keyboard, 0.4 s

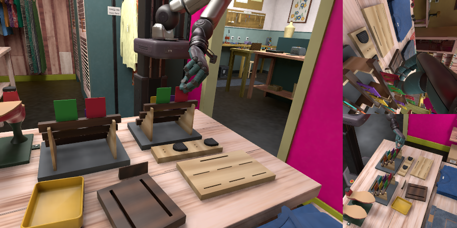R 50 169 675, -60 75 -28, 48 6 -87, 0, tips 15 40 125, 24 54 125, 7 52 126, -10 42 56, -22 42 51. Base. Camera 355, 2 36 93, 100 -6 0

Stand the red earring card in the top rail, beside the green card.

> r1 z16 thumb -1 -12 0 index 0 10 0 middle 0 13 1 ring 0 -1 2 little 0 -1 1
